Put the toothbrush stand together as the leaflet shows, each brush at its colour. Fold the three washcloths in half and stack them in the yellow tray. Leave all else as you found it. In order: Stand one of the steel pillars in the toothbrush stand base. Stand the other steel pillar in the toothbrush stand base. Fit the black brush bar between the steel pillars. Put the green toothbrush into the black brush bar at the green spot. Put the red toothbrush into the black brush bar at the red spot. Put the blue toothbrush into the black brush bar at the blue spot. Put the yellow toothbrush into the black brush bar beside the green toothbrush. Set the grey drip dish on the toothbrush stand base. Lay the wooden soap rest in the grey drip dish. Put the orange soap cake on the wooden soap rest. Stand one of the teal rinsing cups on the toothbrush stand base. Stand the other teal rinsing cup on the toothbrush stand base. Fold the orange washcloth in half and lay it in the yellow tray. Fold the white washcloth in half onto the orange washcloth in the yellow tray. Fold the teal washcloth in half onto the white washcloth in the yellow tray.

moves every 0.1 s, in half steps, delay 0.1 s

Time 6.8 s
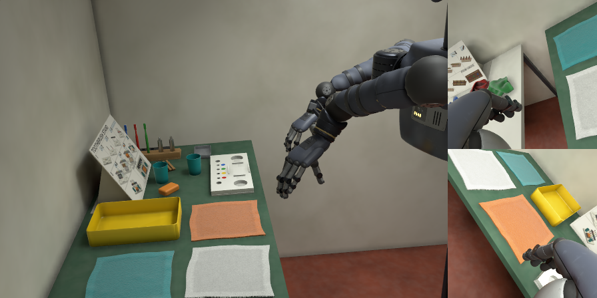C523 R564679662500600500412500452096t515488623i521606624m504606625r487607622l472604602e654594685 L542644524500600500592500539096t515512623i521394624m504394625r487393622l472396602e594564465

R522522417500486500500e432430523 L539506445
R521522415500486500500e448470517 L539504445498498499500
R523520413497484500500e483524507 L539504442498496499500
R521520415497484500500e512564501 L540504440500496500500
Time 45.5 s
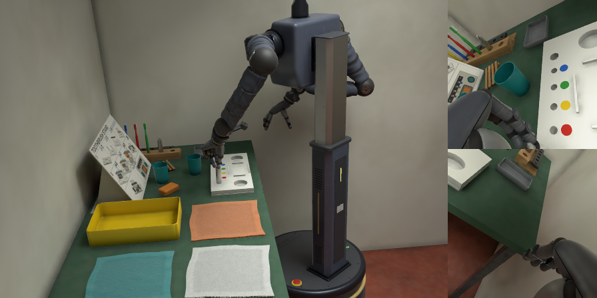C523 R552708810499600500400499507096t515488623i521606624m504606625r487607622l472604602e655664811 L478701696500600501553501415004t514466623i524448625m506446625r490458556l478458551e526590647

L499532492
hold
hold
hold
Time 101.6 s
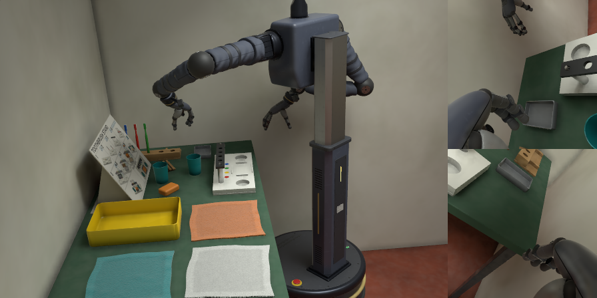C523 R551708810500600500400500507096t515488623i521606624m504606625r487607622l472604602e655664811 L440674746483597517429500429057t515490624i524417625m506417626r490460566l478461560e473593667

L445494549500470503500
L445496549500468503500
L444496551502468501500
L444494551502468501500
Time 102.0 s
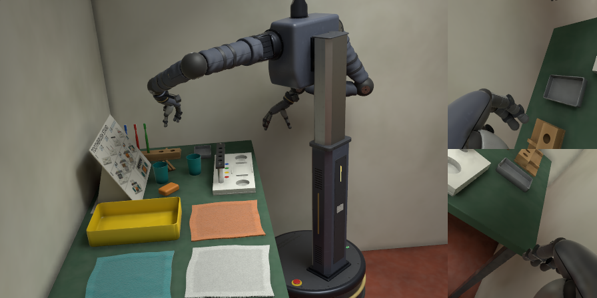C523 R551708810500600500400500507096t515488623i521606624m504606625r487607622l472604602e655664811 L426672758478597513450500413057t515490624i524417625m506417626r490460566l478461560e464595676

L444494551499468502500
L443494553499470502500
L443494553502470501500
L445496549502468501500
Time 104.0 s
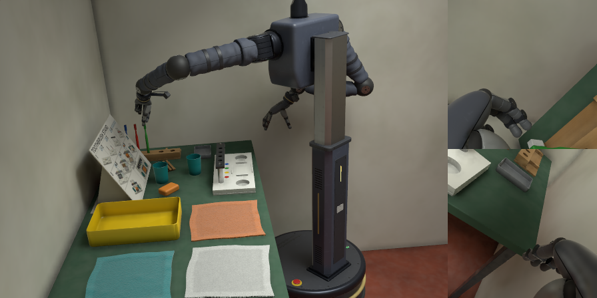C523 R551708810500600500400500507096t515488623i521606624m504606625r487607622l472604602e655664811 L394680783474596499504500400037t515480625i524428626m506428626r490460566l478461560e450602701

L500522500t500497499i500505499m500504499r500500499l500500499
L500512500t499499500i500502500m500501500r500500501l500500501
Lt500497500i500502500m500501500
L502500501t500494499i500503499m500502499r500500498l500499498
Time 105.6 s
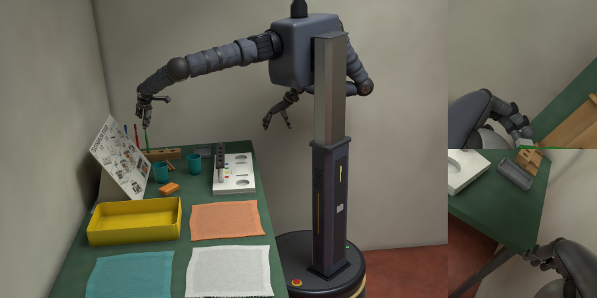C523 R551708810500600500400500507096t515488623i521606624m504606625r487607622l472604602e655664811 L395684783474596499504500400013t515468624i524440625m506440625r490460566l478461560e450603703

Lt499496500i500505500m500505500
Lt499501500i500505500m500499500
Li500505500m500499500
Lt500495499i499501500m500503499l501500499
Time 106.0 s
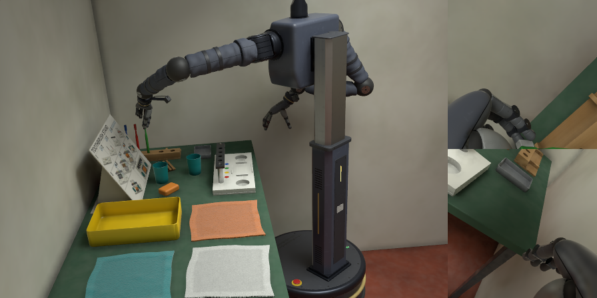C523 R551708810500600500400500507096t515488623i521606624m504606625r487607622l472604602e655664811 L395684783474596499504500400010t515469625i524445626m506442626r490460566l478461560e450603703

Lt501492498i499501498m500505498r500500497l501500497
Lt501493499i499500499m500504499
Lt500495499m499505499r500500497l500500497
Lm499505498r500500497l500500498
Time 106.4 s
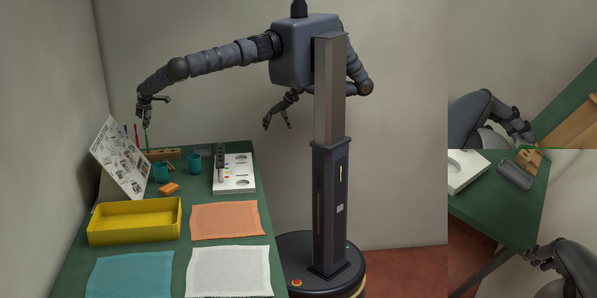C523 R551708810500600500400500507096t515488623i521606624m504606625r487607622l472604602e655664811 L395684783474596499504500400007t516466624i523446624m507442626r490460564l479461558e450603703

Ll500499498
Lt499495499i500501500r500499498l500499498
L500494500r500499498
L500482500
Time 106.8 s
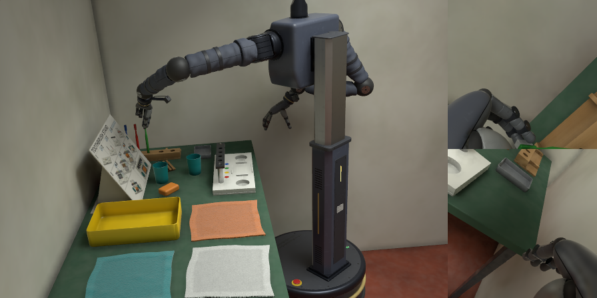C523 R551708810500600500400500507096t515488623i521606624m504606625r487607622l472604602e655664811 L395684783474596499504500400006t516466624i523447625m506443626r490459561l479460555e450603702

L500474500r499499498l500500499
L500472500
L500470500t498494498
L500472500
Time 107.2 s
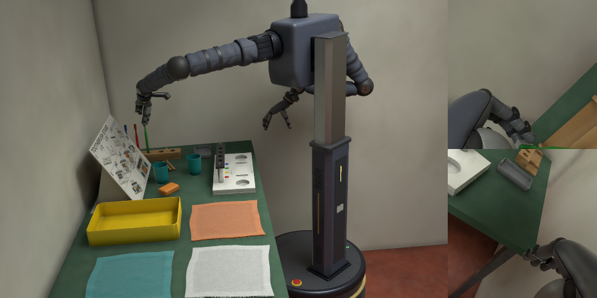C523 R551708810500600500400500507096t515488623i521606624m504606625r487607622l472604602e655664811 L395679783473596499504500400006t516466625i523447625m506443626r490458559l478460554e450601701

L507466500500502500500m500505498
L519454501501508498500l501499499
L527446500501510498500e506476477
L529442501500512500500r500499499e508476479
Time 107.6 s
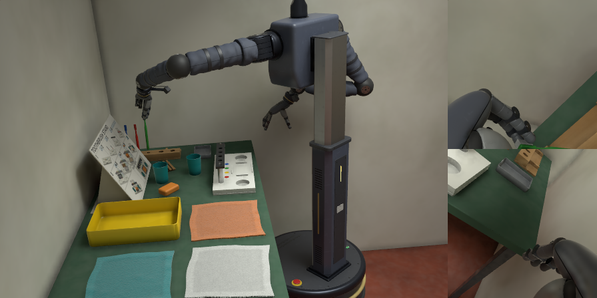C523 R551708810500600500400500507096t515488623i521606624m504606625r487607622l472604602e655664811 L396672783474597500501500400006t515466624i523447625m506442626r490458559l478459553e451599698

L536450491500516500500
L547468475498524499500
L554480462498530499500
L553484459500532500500
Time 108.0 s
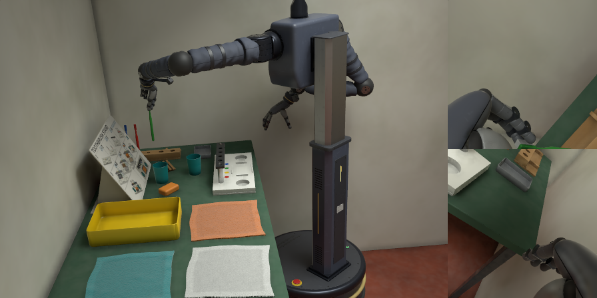C523 R551708810500600500400500507096t515488623i521606624m504606625r487607622l472604602e655664811 L405662781474597503488500401006t515465624i523447625m506442626r490458558l479459553e454596691

L553484459500532500500
L555482461501534498500
L557484462500534497500
L557484462498532499500
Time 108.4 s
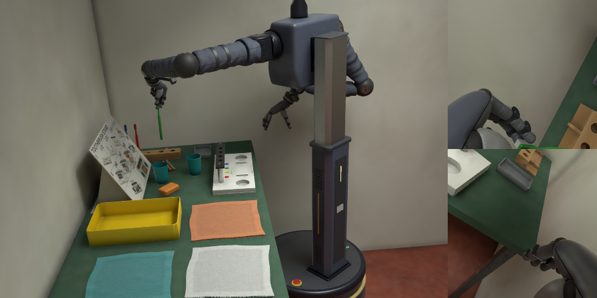C523 R551708810500600500400500507096t515488623i521606624m504606625r487607622l472604602e655664811 L417658772475596510465500407006t515465624i523447625m506442626r490457558l479459553e460595682

L555484461498532499500
L555482461501532498500
L556486459501532498500
L560494457498530499500
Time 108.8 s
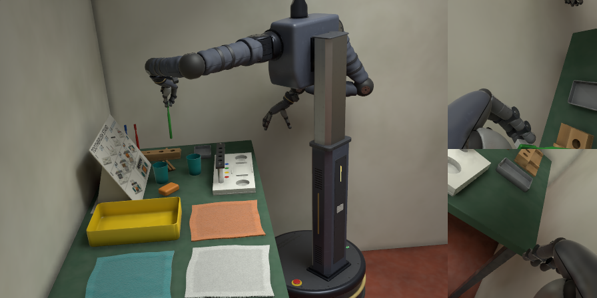C523 R551708810500600500400500507096t515488623i521606624m504606625r487607622l472604602e655664811 L429654764478596515443500418006t515465624i523447625m506442626r490457558l479459553e466595674

L563500456498530499500
L564502455498532499500
L562500454498532499500e535504468
L561500455500530500500e536506469
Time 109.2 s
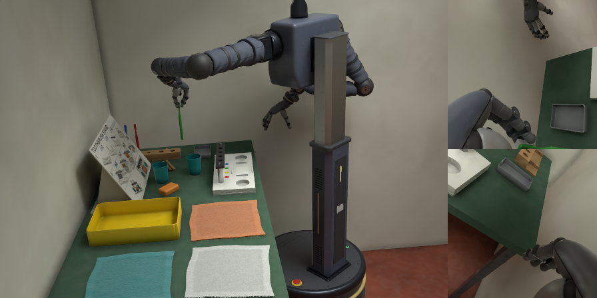C523 R551708810500600500400500507096t515488623i521606624m504606625r487607622l472604602e655665812 L444654753483597520423500436006t515465624i523447625m506442626r490457558l479459553e475594665

L561500455501530498500t497494498m500506497e535502471
L563500456500530497500e534496473
L563500456498530499500e535498476
L563500456500530500500e537498475
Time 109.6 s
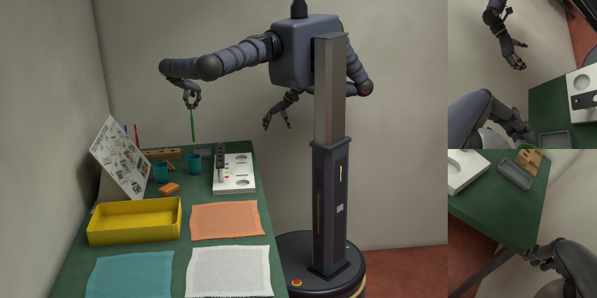C523 R551708810500600500400500507096t515488623i521606624m504606625r487607622l472604602e655665812 L457654745488596523412500452006t515466624i523447625m506442626r490457558l479459553e481594661

L561502455498530499500e539500476
L561502455498532499500
L554502462498528499500
L540504475500522500500
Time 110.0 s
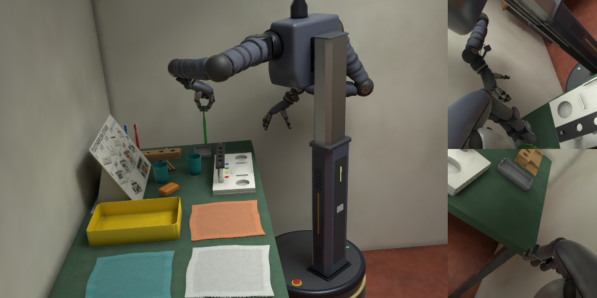C523 R551708810500600500400500507096t515488623i521606624m504606625r487607622l472604602e655665811 L470654735493596525403500474006t514466624i523447625m506442626r490457558l479459553e490594656

L529506484500520500500
L525508489498518499500
L526508487498518499500
L526508484500518500500
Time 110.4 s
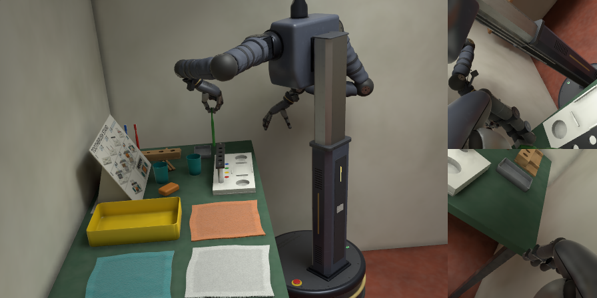C523 R551708810500600500400500507096t515488623i521606624m504606625r487607622l472604602e655665811 L478655731497597526401500490006t514466624i523447625m506442626r490457558l479459553e493593654

L521504488500514500500
L511502495
L502500501498502499500
L499500502
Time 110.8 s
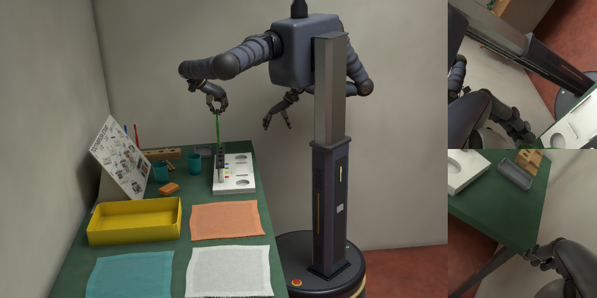C523 R551708810500600500400500507096t515488623i521606624m504606625r487607622l472604602e655665811 L483656728500597526400500499006t514466624i523447625m506442626r490457558l479459553e494593654

hold
L501502498t499494498
L503506500
L504508501497500500500
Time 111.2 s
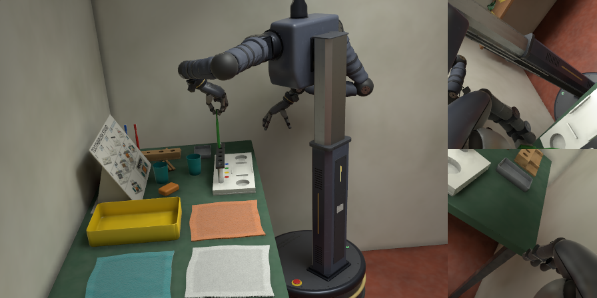C523 R551708810500600500400500507096t515488623i521606624m504606625r487607622l472604602e655665811 L482656728500597525400500500006t514466624i523447625m506442626r490457558l479459553e494592654

L504508501
L503512502497500500500
L502518501
L501520498
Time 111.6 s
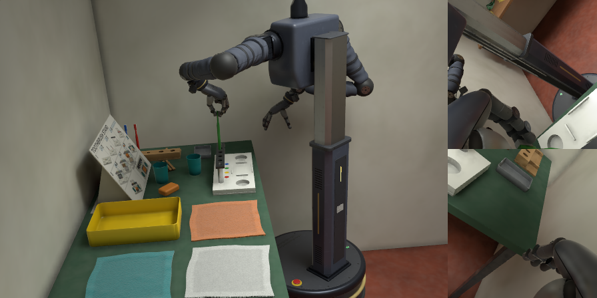C523 R551708810500600500400500507096t515488623i521606624m504606625r487607622l472604602e655665811 L483659728500597524400500500006t514466624i523447625m506442626r490457558l479459553e493592654

L501522498
L500524500e493504503
L500530500e489508505
L499532502
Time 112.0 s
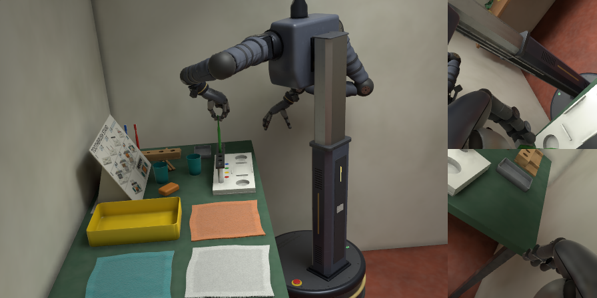C523 R551708810500600500400500507096t515488623i521606624m504606625r487607622l472604602e655664811 L483664728500597523400500500006t514466624i523447625m506442626r490457558l479459553e491593655

L500534500
L500534500
L500532500
L500532500
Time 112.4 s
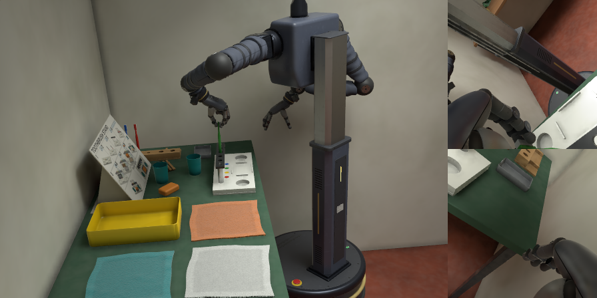C523 R551708810500600500400500507096t515488623i521606624m504606625r487607622l472604602e655663811 L483671728500597524400500500006t514466624i523447625m506442626r490457558l479459553e489593656

L500532500
L500526500
hold
Lt500494498
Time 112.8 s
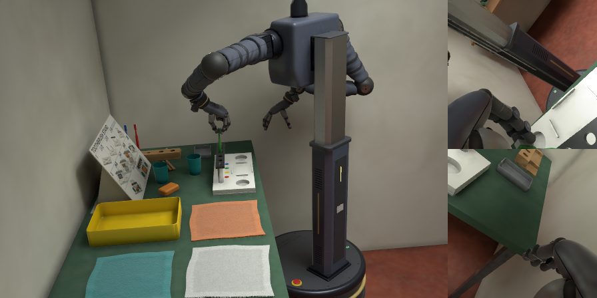C523 R551708810500600500400500507096t515488623i521606624m504606625r487607622l472604602e655663811 L483678728500597524400500500006t514466624i523447625m506442626r490457558l479459553e485593658

hold
hold
L500506500
L498514499
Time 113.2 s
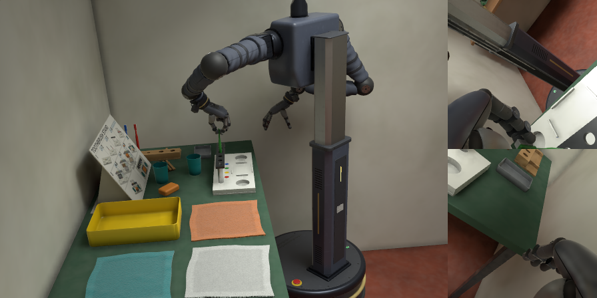C523 R551708810500600500400500507096t515488623i521606624m504606625r487607622l472604602e655663811 L483678728500597524400500500006t515466624i523447625m506442625r490457558l479459553e485593658

L498518499
L500516500
L502516501
L500514500
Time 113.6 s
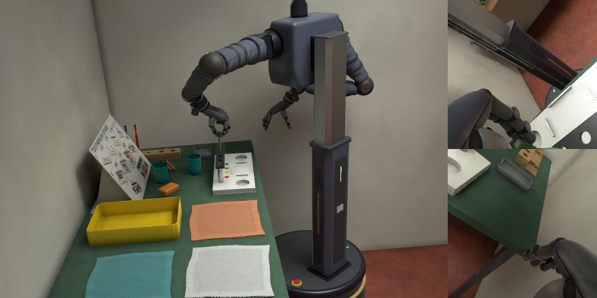C523 R551708810500600500400500507096t515488623i521606624m504606625r487607622l472604602e655663811 L483682728500597524400500500006t515466624i523447625m506442625r490457558l479459553e483593660

L500508500e499508502
hold
L500500500
hold
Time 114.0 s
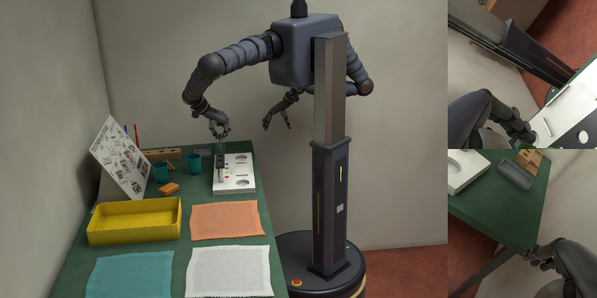C523 R551708810500600500400500507096t515488623i521606624m504606625r487607622l472604602e655664811 L483683728500597524400500500006t515466624i523447625m506442625r490457558l479459553e483594660

Lt499496499m500505498
Lt500499500m500502500
Lt500501500i500499500m500499500
Lt500502500i500497500m500498500
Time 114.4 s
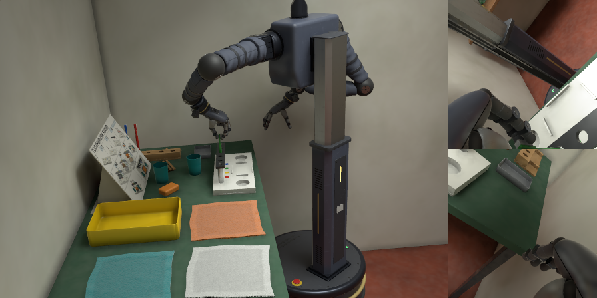C523 R551708810500600500400500507096t515488623i521606624m504606625r487607622l472604602e655664811 L483683728500597524400500500007t515467624i523447625m507442626r490457558l479459553e483594660

Lt500503499i500496500m500496499
Lt500504500i500495500m500496500
Lt500510500i500486501m500489500r500502503l500502502
Lt500507501i501487501r500501504l500501504
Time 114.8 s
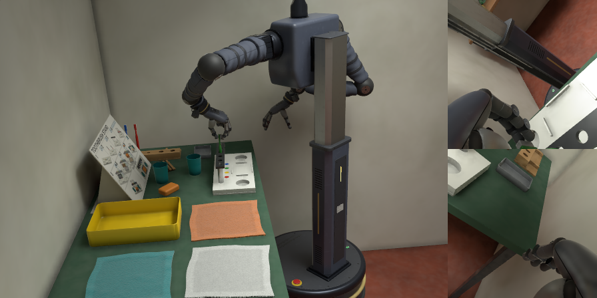C523 R551708810500600500400500507096t515488623i521606624m504606625r487607622l472604602e655664811 L483683728500597524400500500014t515470624i523443625m507438625r490457558l479459553e483594660

Lt500505500i501490500r500500504
Lr500500504l500500503
Li500498500r500500502
Lr500500502l500500502
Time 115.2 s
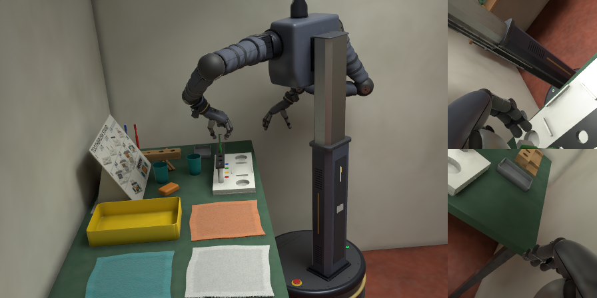C523 R551708810500600500400500507096t515488623i521606624m504606625r487607622l472604602e655664811 L483683728500597524400500500032t515477624i524430625m507429626r490459563l478460557e483594660

Lr500500502
Ll501500501
Lr500501501
Lr500501501l501501501
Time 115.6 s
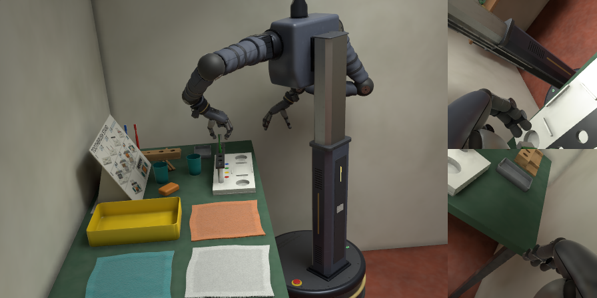C523 R551708810500600500400500507096t515488623i521606624m504606625r487607622l472604602e655664811 L483683728500597524400500500033t515477624i524429625m507429626r490459565l478460559e483594660

hold
hold
L500480500
L500460500
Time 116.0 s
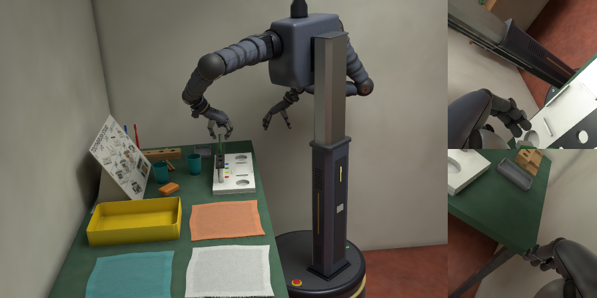C523 R551708810500600500400500507096t515488623i521606624m504606625r487607622l472604602e655664811 L483683728500597523400500500033t515477624i524429625m507429626r490460566l479461560e484594659

L502454501
L498458503500498500500
L471470516500486500500
L445482529500474500500
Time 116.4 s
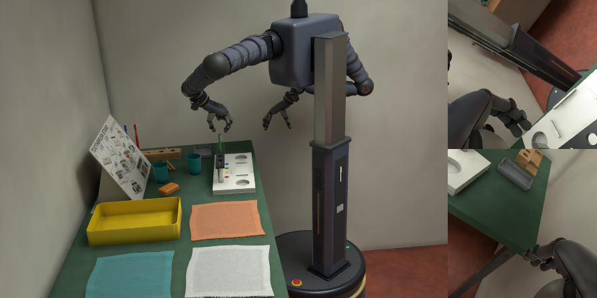C523 R551708810500600500400500507096t515488623i521606624m504606625r487607622l472604602e655664811 L483674729499597524400500499033t515477624i524429625m507429626r490460566l479461560e487593657

L432488537501470498500
L431490539503470500500
L433490538502470501500e477512518
L435490537502468501500
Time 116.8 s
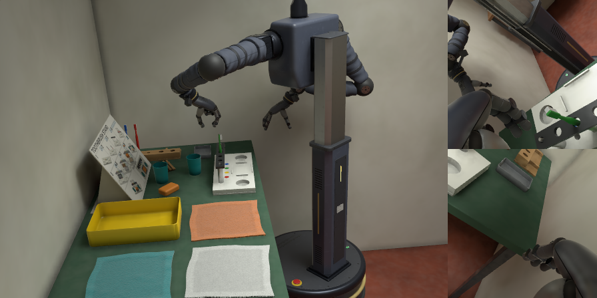C523 R551708810500600500400500507096t515488623i521606624m504606625r487607622l472604602e655664811 L469671736495597524402501478033t515477624i524429625m507429626r490460566l479461560e482594660

L435488537502468501500
L432490537502470501500
L433494538500470500500
L435500540500468500500
